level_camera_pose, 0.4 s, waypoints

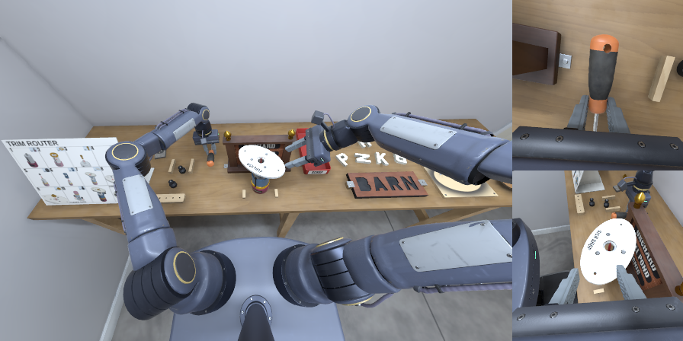R 110 439 346, -70 70 11, 10 -6 99, 56. L -227 668 557, 3 100 -9, -99 2 -12, 26. Base. Head -3 56. Camera 728, 0 83 55, 100 0 0
R527610337430570511510494599056 L443667389503600491401502488026 B500500500 E500500

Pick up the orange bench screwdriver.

R508607342445583487468493594056 L441656378518592466410502457000
